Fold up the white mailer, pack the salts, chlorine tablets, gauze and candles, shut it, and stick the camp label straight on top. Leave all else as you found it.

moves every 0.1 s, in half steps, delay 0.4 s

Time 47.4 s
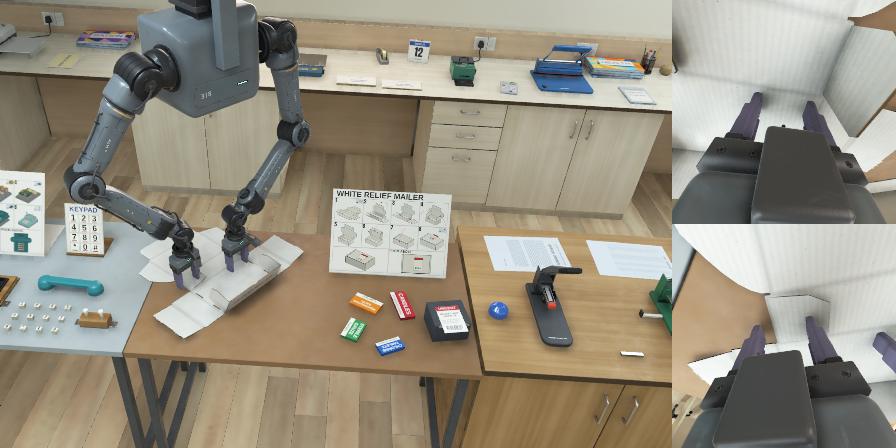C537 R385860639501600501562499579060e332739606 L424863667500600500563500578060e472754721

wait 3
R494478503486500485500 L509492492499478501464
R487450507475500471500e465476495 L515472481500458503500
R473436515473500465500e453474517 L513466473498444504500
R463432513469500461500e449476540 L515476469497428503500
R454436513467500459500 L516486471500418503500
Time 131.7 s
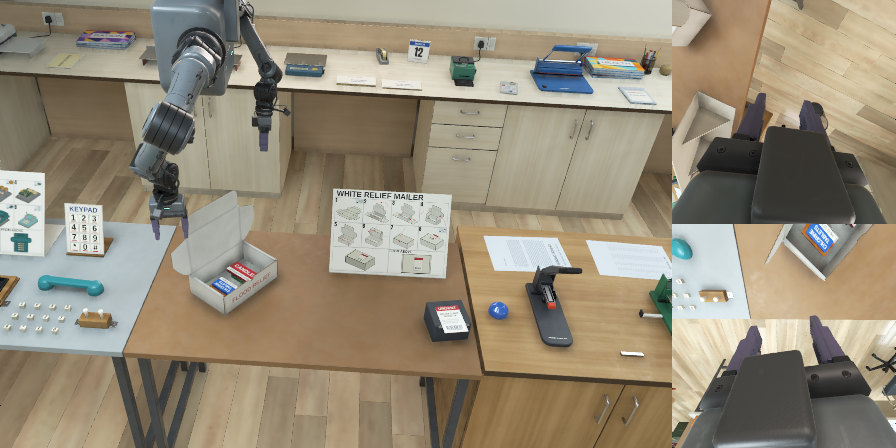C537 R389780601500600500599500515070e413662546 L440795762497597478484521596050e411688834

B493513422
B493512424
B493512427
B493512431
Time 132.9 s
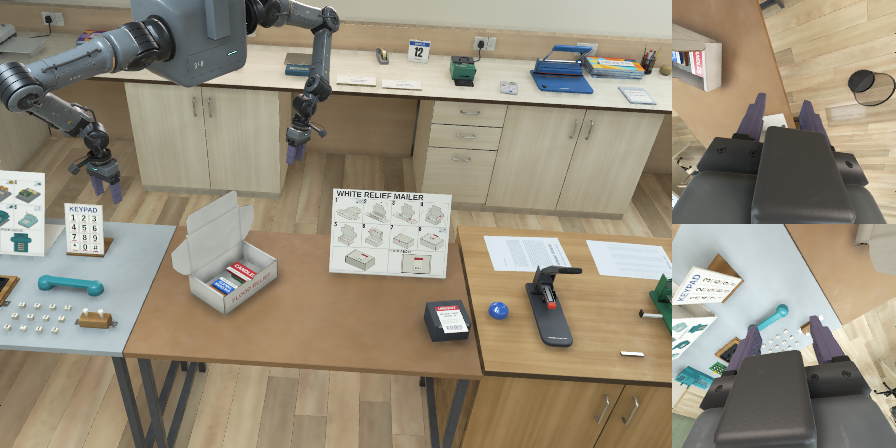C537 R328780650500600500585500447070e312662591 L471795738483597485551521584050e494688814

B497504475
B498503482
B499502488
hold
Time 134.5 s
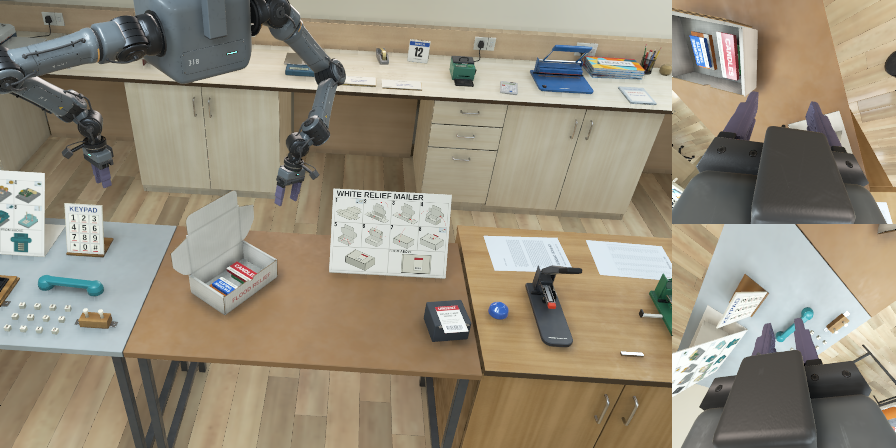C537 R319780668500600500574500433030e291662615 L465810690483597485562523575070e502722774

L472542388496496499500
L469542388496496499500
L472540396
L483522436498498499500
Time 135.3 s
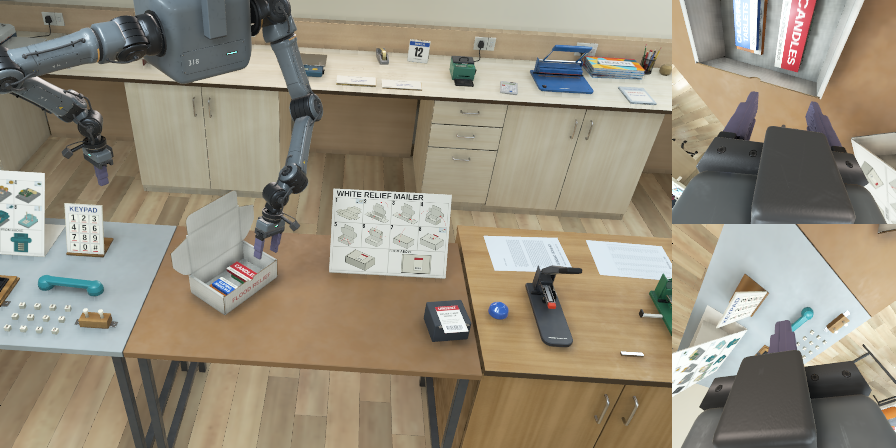C537 R319780668500600500574500433000e291662615 L452829641484597482560524577070e482734727

hold
hold
R502502501
R506504502500498500500
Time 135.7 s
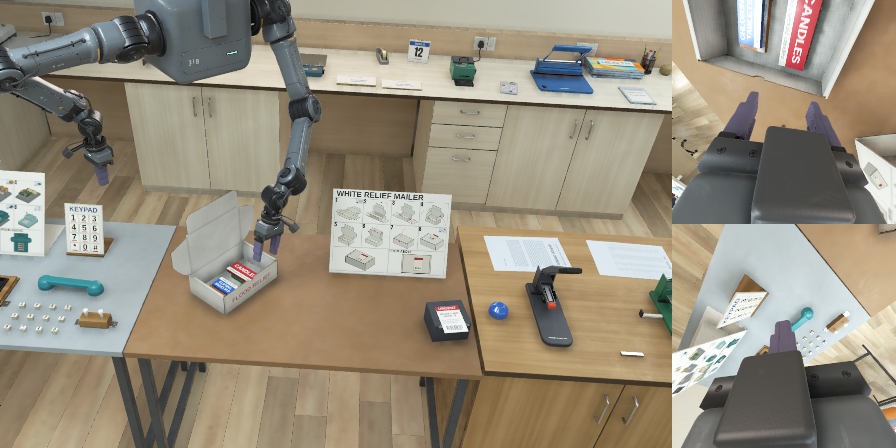C537 R319780668500600500574500433000e291662615 L452830641485597481559524577070e481734724

R512506505501496498500
R516506508504496498500
R521508510504496498500
R528510510503494497500
R532512514504492498500
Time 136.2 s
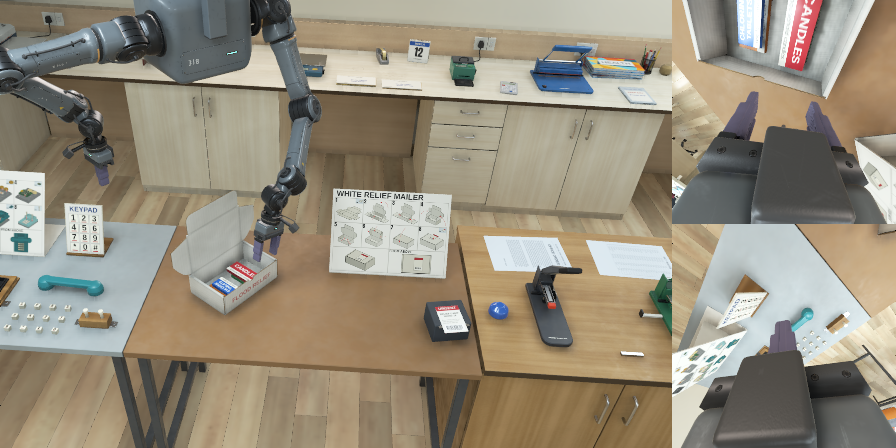C537 R319780668500600500574500433000e291662616 L452830641485597481559524577070e481734724

R537514515505490497500
R544514513504488495500
R547514516504486495500e501534506
R552514515505482494500
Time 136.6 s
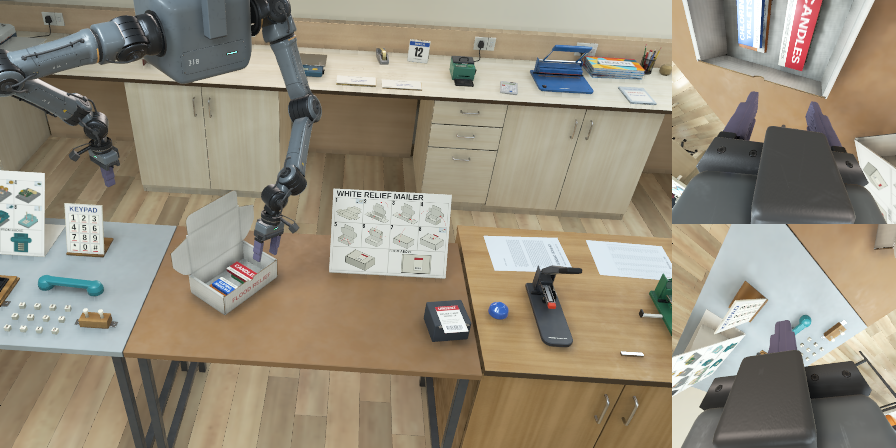C537 R324782670502600502577500436000e290665617 L452830641485597481559524577070e481734724

R565514513505476491500
R567512514504476493500e510544501
R563508511504476493500e516544500
R567506507502472491500e521542491
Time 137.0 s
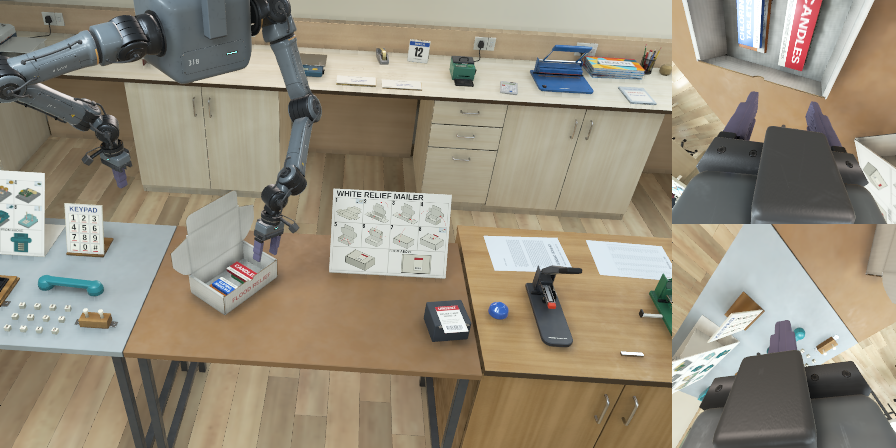C537 R333785674504600506582500443000e289671620 L452830641485597481559524577070e481734724

R567504507499468492500e523544488
R570502501498466490500e529544488
R567500498496464492500e534540481
R566498493494462492500e541540479
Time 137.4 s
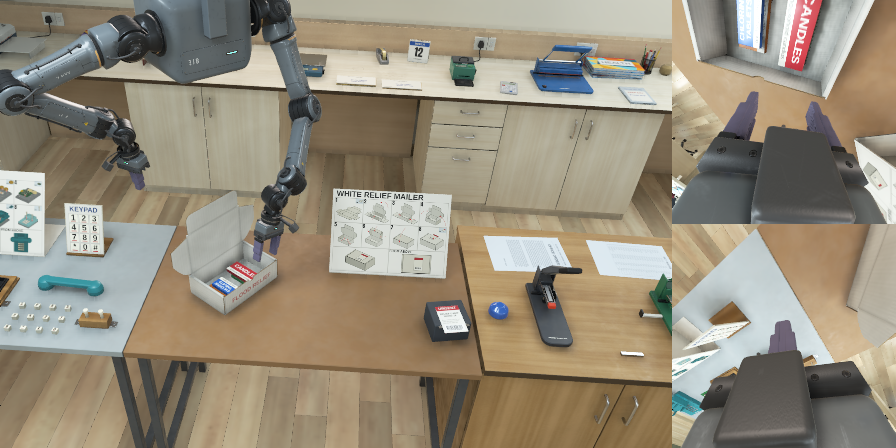C537 R348788676509599510591496459000e291680620 L452830641485597481559524577070e481734724

R564496489492462491500e545534475
R558494483489460491500e547528472
R554492480485460493500e550524471
R552492476485460493500e553518468
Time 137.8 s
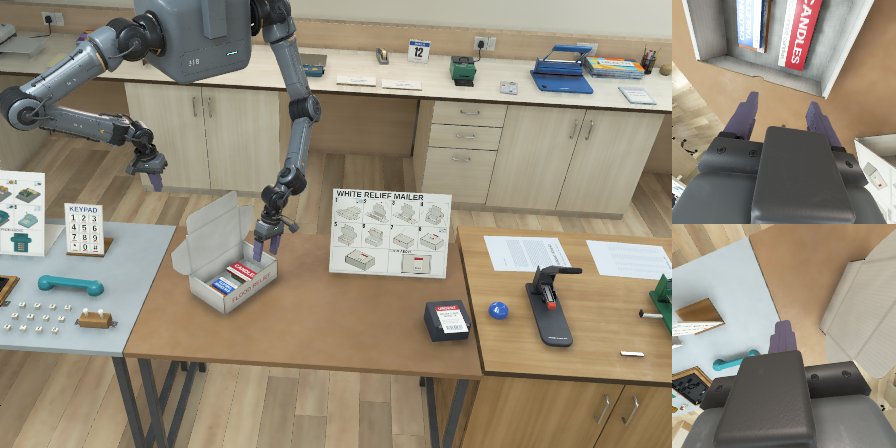C537 R361789677512599511598490481000e298690617 L452830641485597481559524577070e481734724

R548492470482460493500e554512467
R544490466481460495500e553508468
R540488465480462496500e551502470
R536488463478466495500e552496473
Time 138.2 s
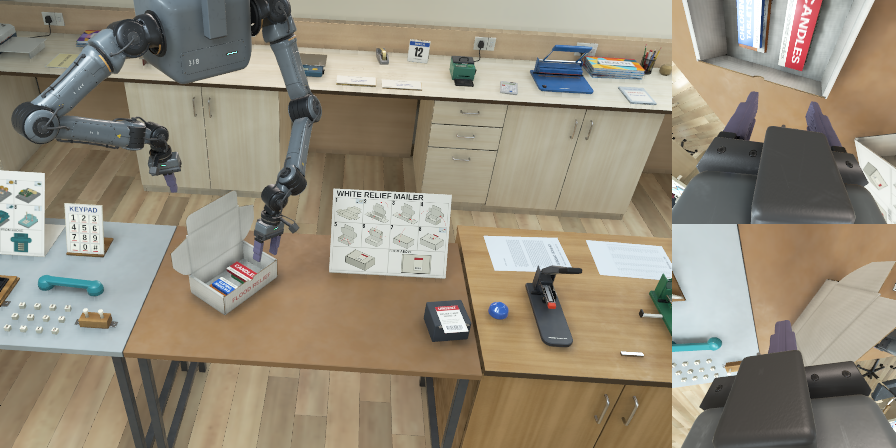C537 R376787673516598507597483516000e308697611 L452830641485597481559524577070e481734724

R532488464478468498500e549498473
R531488463480470499500e545496475
R530488465481474497500e539488478
R523488467481478497500e534488481
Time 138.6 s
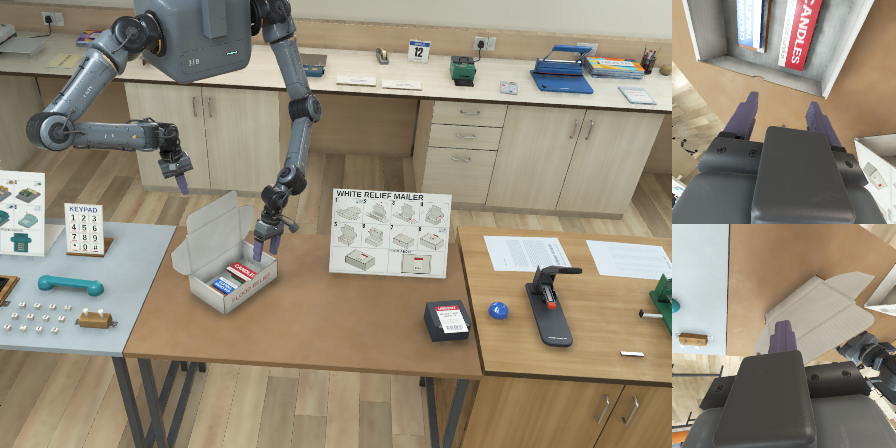C537 R386785666520598498587483547000e320698604 L452830641485597481559524577070e481734724

R519490471483480499500e530490483
R515490476487484500500e524490486
R512492479490488499500
R510494485492490501500
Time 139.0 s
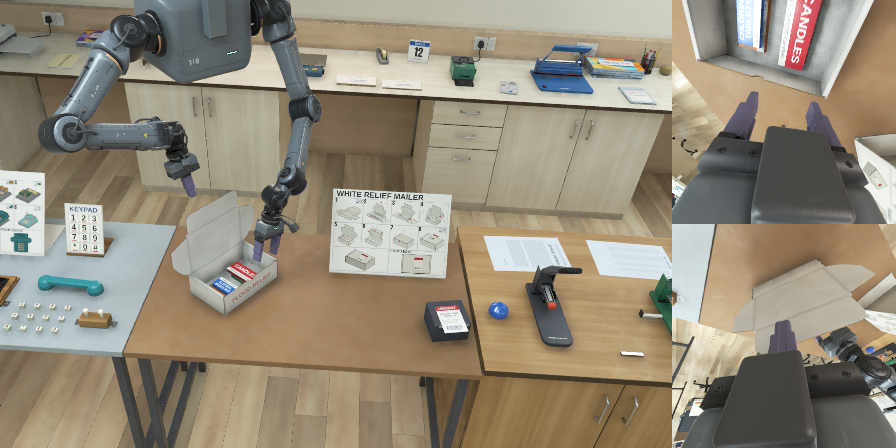C537 R393782658524596488573491568000e330697598 L452830641485597481559524577070e481734724

R505498491494494501500
hold
hold
hold
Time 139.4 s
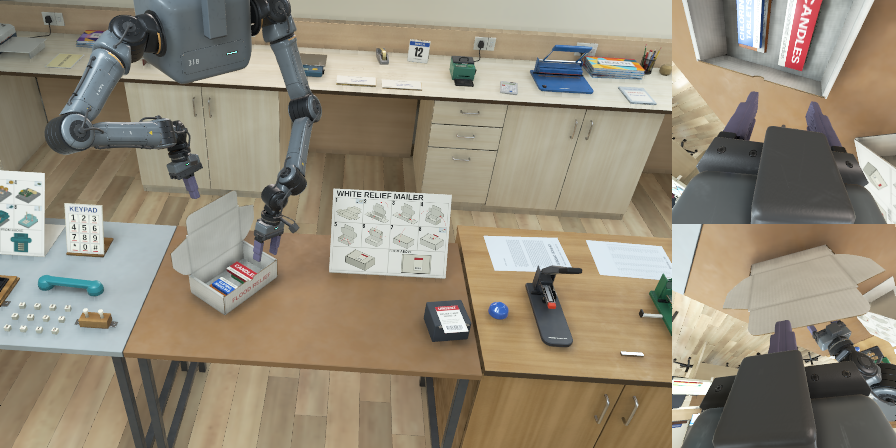C537 R397780652527594481563498578000e336694595 L452830641485597481559524577070e481734724

L494524501
L489548501498502499500
L489546501
R502502501 L497532500
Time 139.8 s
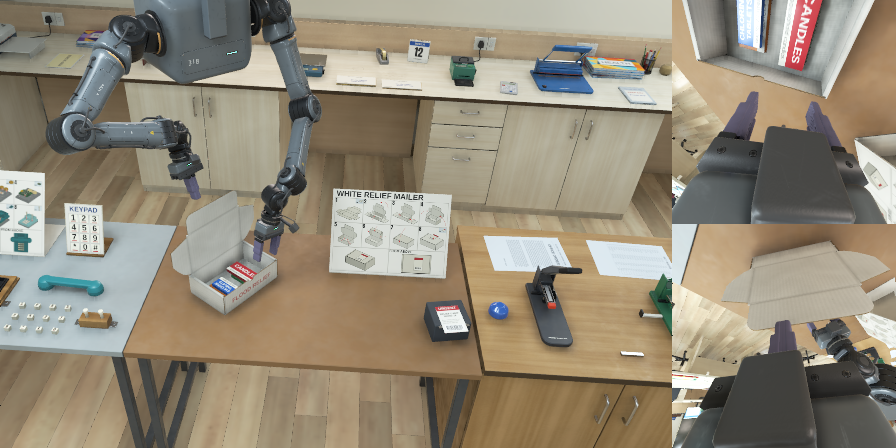C537 R398780651527594479561500579000e336694595 L452830641485597481559524577070e481734724

R511514493500500497500e560474475 L501520498
R516530484498502496500e605458462 L500512500
R526532472495502496500e585472477 L503508500
R540524468497500497500e510506501 L500510503
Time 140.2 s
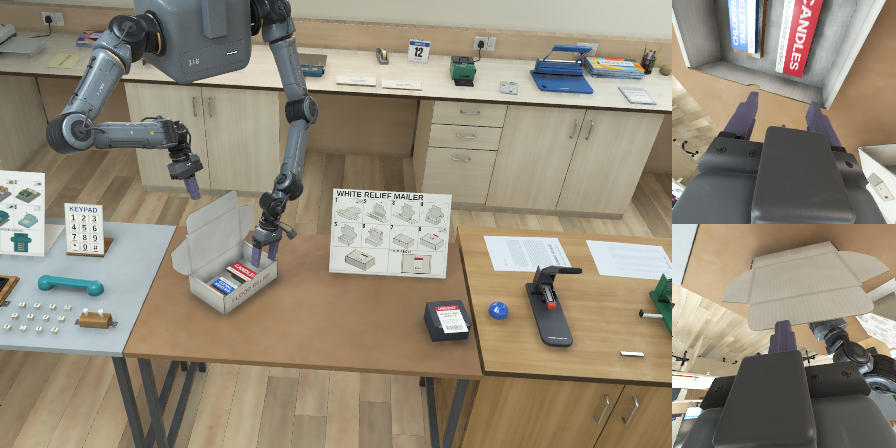C537 R398780651527594479561500579000e337694595 L450837641485597481560524576070e478734722

R557516457e456534518 L499510502
R561520449505500504500e471538520
R558526452508500509500e515526510
R540530468513500516500
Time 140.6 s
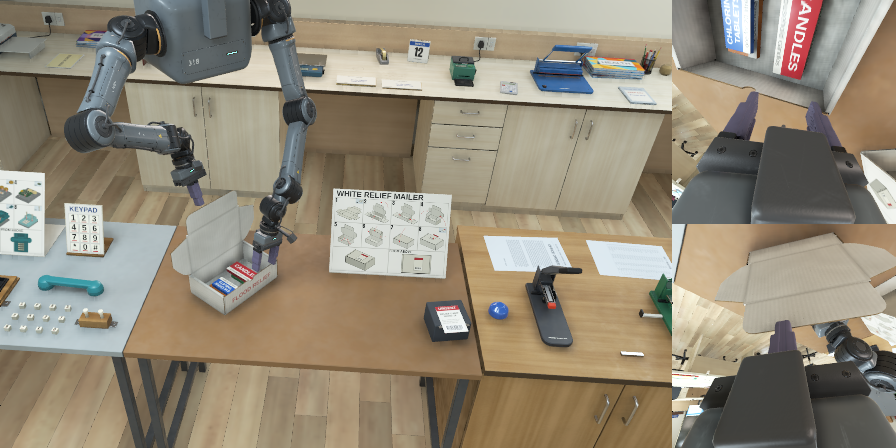C537 R401784648529593478562500579000e353689590 L451840641485597481560524576070e477734720

R517530486519500524500
R501534498521500528500
R493540505521500528500
R491542505519500527500
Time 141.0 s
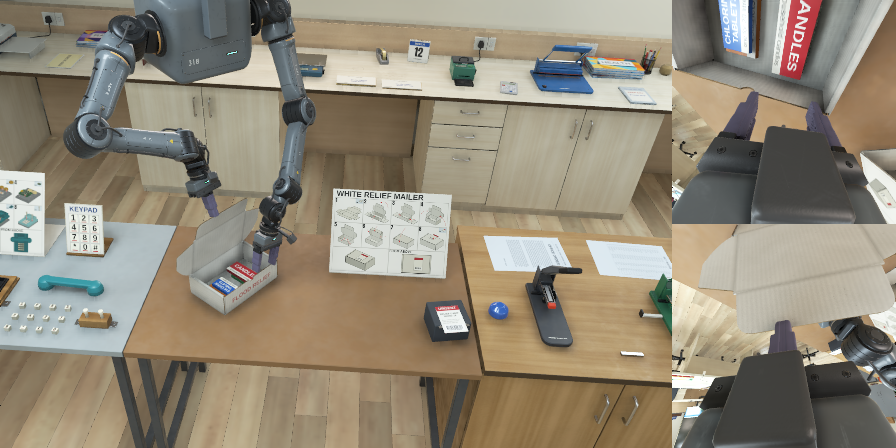C537 R414787638529593478562499579000e349695593 L451841641486597481560523576070e476734719

R491544505519500524500
R489550507518500523500
R488554508516500521500
R489550507513500519500
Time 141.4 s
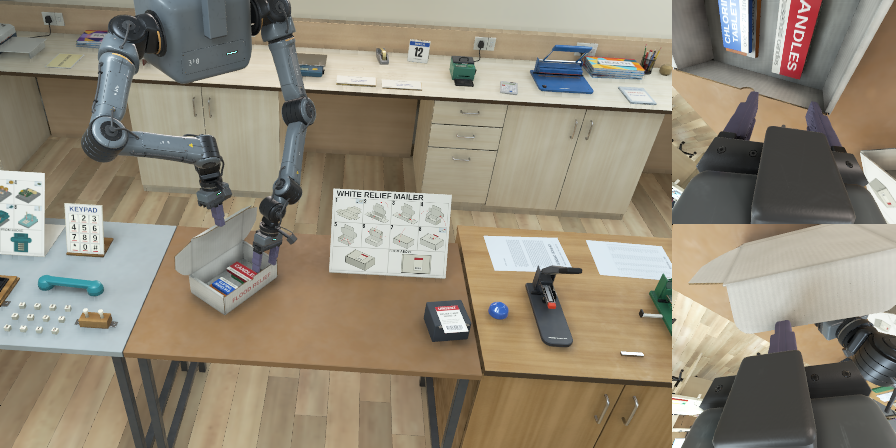C537 R418794634510599492562500579000e359697593 L451841641486597482560523577070e476734719

R492544506510500513500
R488542508508498509500
R481538513505500507500
R480532515503500505500
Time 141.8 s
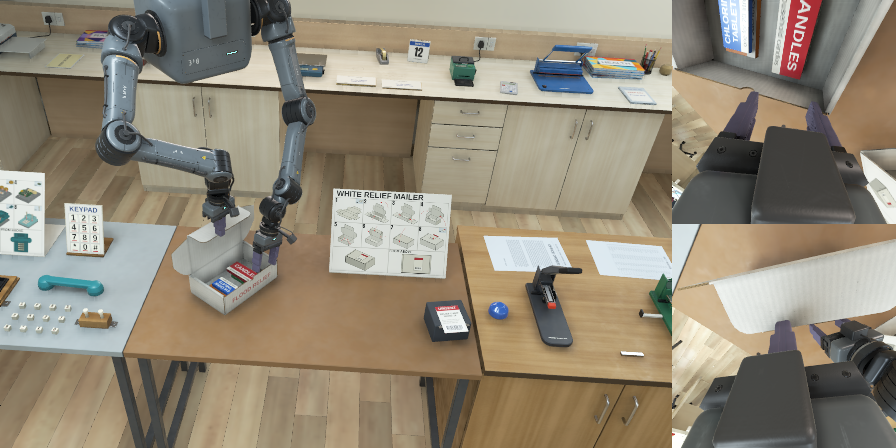C537 R417804635494600506562499578000e366701596 L451841641486597481560523576070e476734719

R480526515502500504500
R487514510
hold
hold
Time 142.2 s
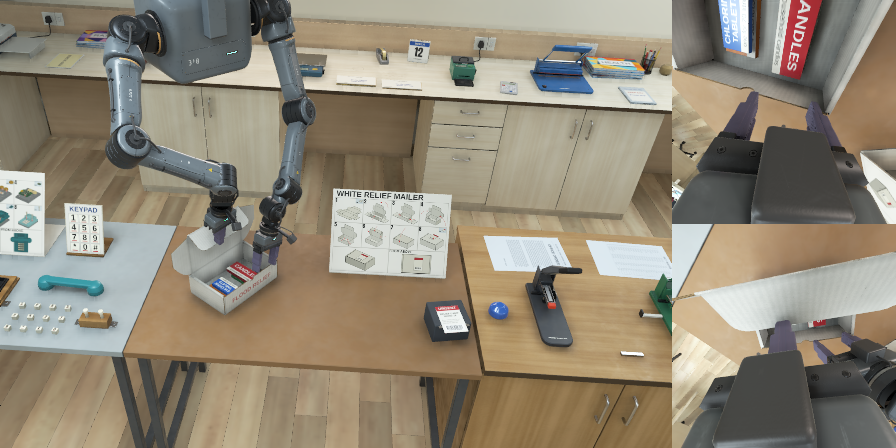C537 R415813637486598512562500579000e370705599 L451841641486597481560523576070e476734719

R502500494500500500540
R523496460501500498540
R541492422504500495540
R524486400506500487540
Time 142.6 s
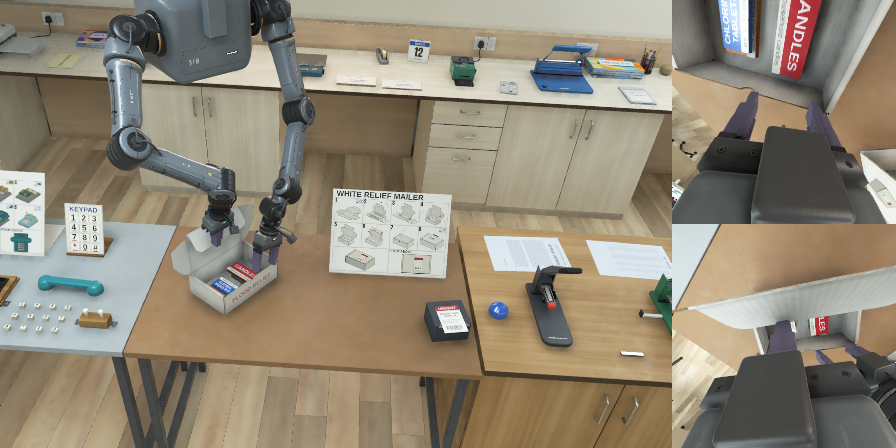C537 R412816639484598513562500579000e370707601 L451841641486597481560523576070e476734719

R491484399511502478540 L500502506
R459488408514508477537 L511474530499496504500
R441494424514514477500 L522442560499492504500
R424502444513522482500 L523438587499484507500e545510624
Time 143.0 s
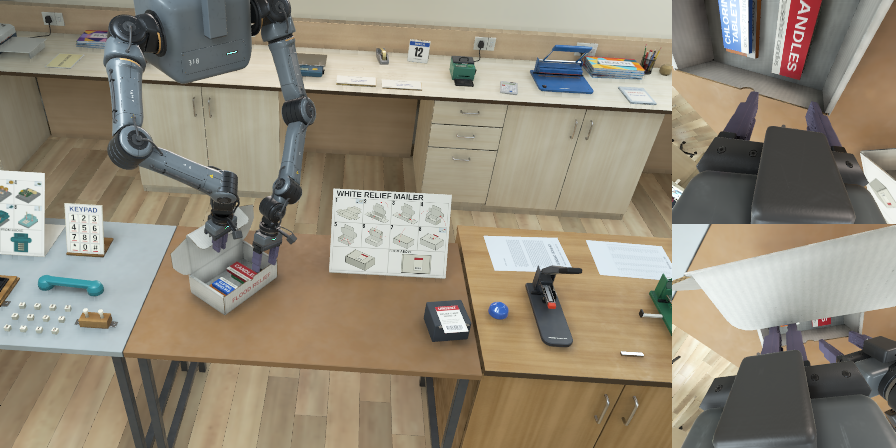C537 R417815630485598514562498579019e371705599 L451841641486597481560523576070e476734719

R408506451513534487500 L509452601501474511500
R398514466512542495500 L502466613500468513500
R396518478510546498500 L500472615500468513500
R396520491510546501500 L498474618501466514500
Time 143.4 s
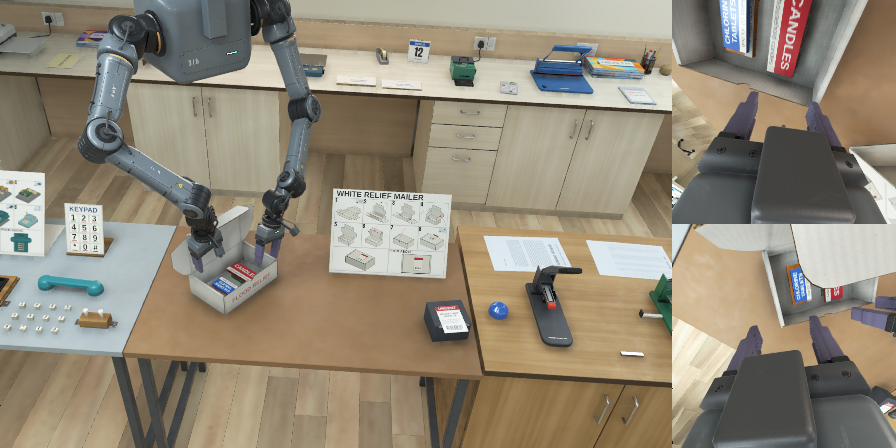C537 R412813612500598522564483575069e352698594 L452837645485597481558524578070e482735730

R395520498510542501500e432480522 L496476614500466516500
R400520520507532501500 L492478616501468514500
R410518545504520501500 L483480614500468513500
R448516571503510500500 L460488604499476510500
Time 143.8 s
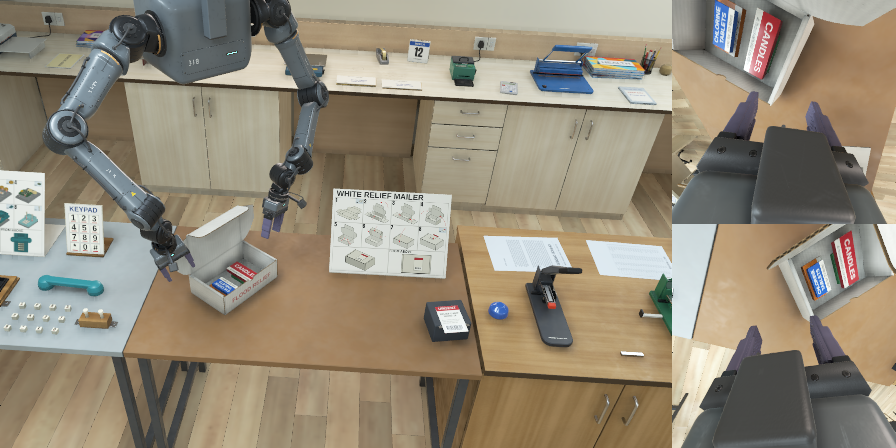C537 R388815602516594529582471549070e330694597 L455826672481595477537529589070e488734759

R491510586 L438498586501484506500
R508504559 L421504538500490503500
R503500521 L410506492
L437504476
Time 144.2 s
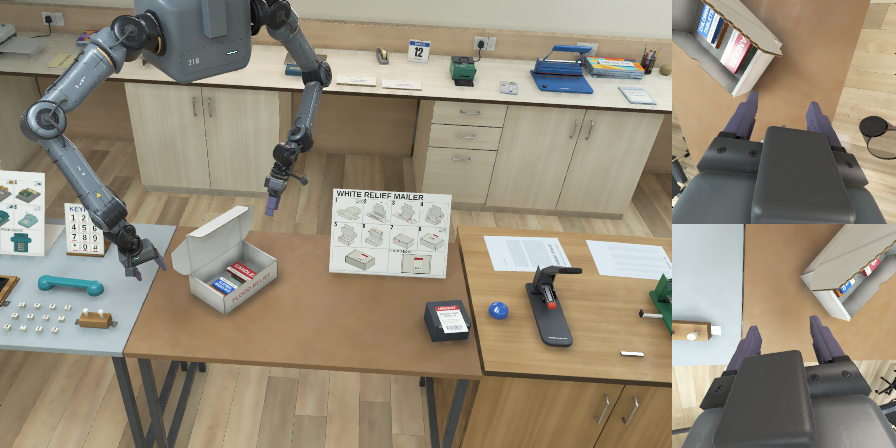C537 R366819606522593530592470526070e316690602 L452821697478593472510531595070e489724785

R500500497 L479502490
hold
hold
hold
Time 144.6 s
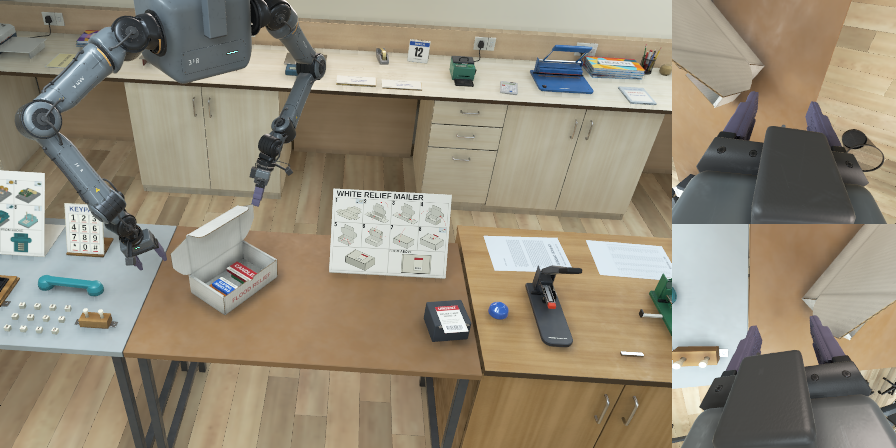C537 R365821619523593530592469524070e313690604 L436821707477593470501531595070e482724792

L500500500
R508498499500502500500 L507500495500502500500
R524496499 L521496484
R535496495500502500500 L533496476500502500500
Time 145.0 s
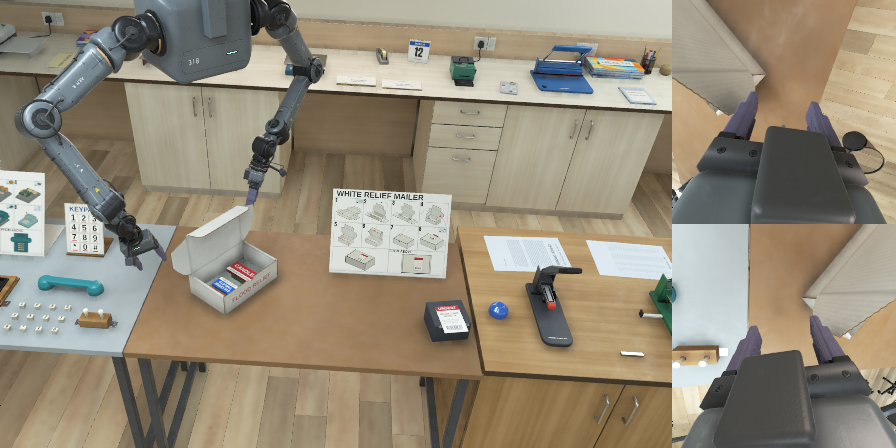C537 R365821619523593530592469524070e313690604 L433821705477593470501531595070e481725791

R534498487 L535498474
R529502480 L529500475
R532504477 L527504473
R535506477 L529506472
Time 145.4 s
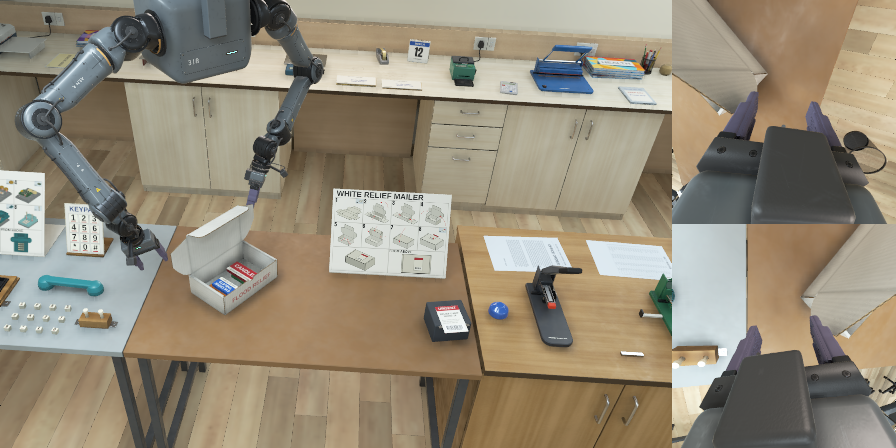C537 R367820619523593530592469524070e314691604 L435821704477593470502531595070e482725791

R536508478 L527508468
R539508488 L522508464
R542508496 L512506461
R542504512500504500500 L496502458500496503500
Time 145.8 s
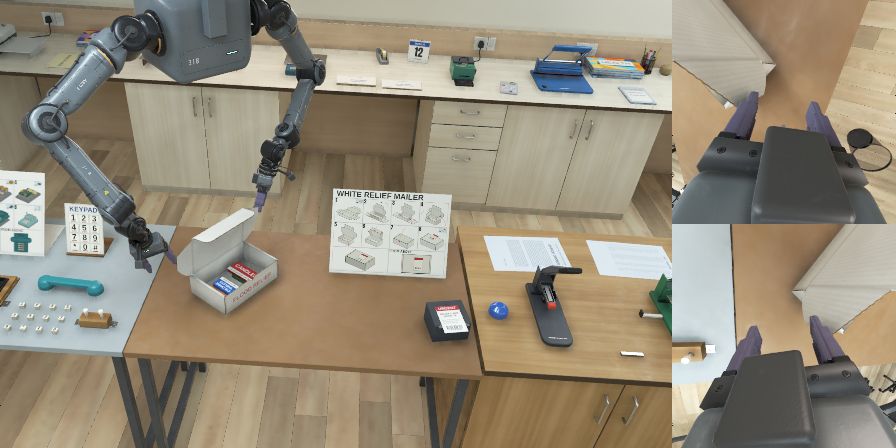C537 R374820615523593530592469523070e318693602 L441821699477593471503531595070e484726787

R534498531503512503500 L478496461502488504500
R524494546508526509500 L461494465508474509500e457526482
R521492556514548517500 L449492468513452516500
R521490562519568521500e496512507 L442490467518432523500
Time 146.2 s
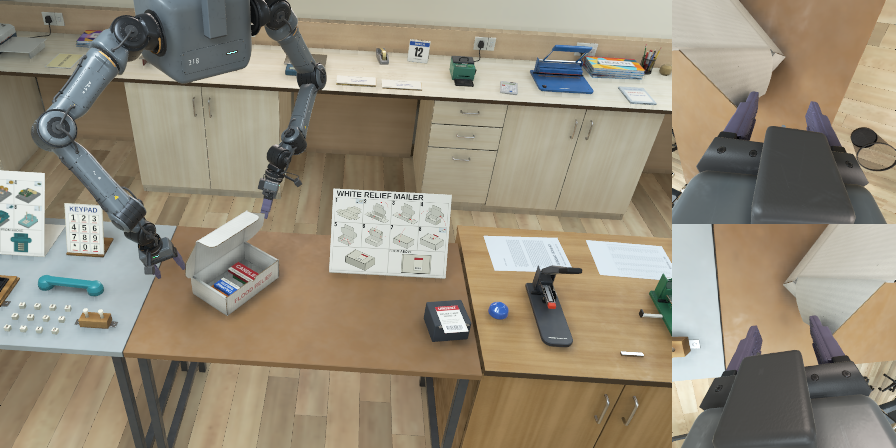C537 R383822611524593529593469523070e324697601 L448823691477593471502531595069e485729781

R521490565521580525500 L443488468519420527500
R522488558524586528500 L449488468521414528500
R523486548524588528500 L458486470522412529500
R520488535522586526500 L468486473522412526500e397504492
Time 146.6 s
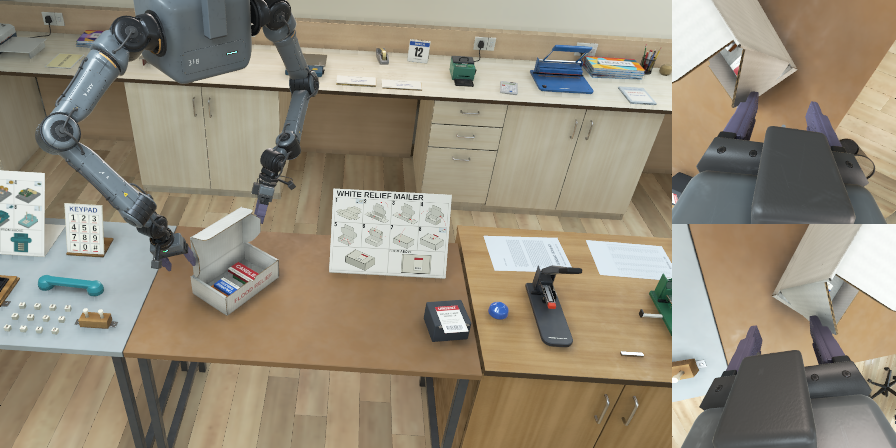C537 R389821619523593529597476500070e324699602 L441821683477593470479525595070e476734777

R521490528521582525500 L476488475522416526500
R517492520517564520500 L485492480516434521500
R509496508509532511500 L495496491508468509500
hold
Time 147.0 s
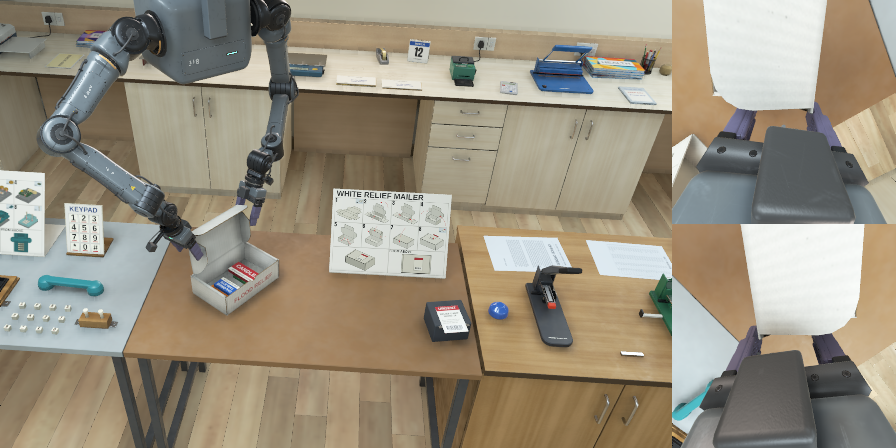C537 R394818631523593529578500438070e323702605 L430819676476593470423501564070e456739775

L498500499
hold
R510500498505512504500 L502500491503484505500
R529500493513542513500 L507500472511452515500
